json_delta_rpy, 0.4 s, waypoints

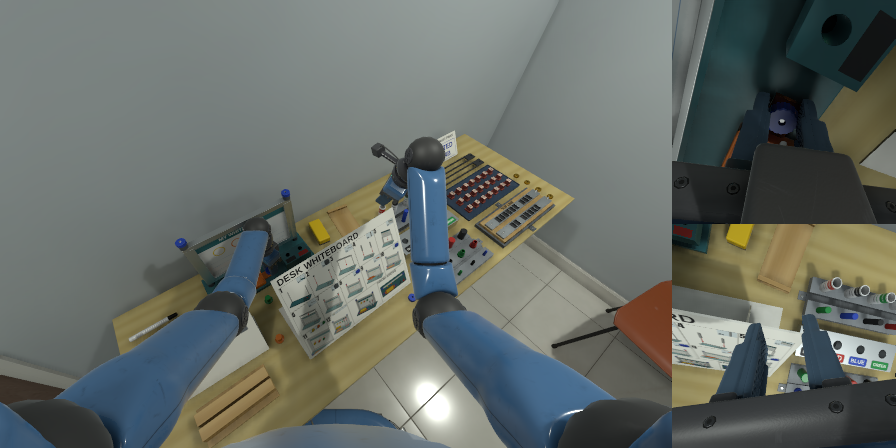R 659 -136 349, 38 20 -90, 82 -52 23, 33. L 606 228 38, 0 1 -100, -63 -78 -1, 26. Base. Head 0 52. Camera 106 0 918, 62 0 -78, 0 -100 0

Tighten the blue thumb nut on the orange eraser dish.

{"right": {"position": {"x": 0.0, "y": -0.1, "z": 0.0}}, "left": {"position": {"x": -4.6, "y": -3.0, "z": 0.5}, "rotation": {"roll": -0.2, "pitch": 0.2, "yaw": -47.1}, "grip": 0.18}, "base": {"forward": 0.1, "left": -0.1, "turn_left": 0.0}, "head": {"pan": 0.1, "tilt": 0.1}}
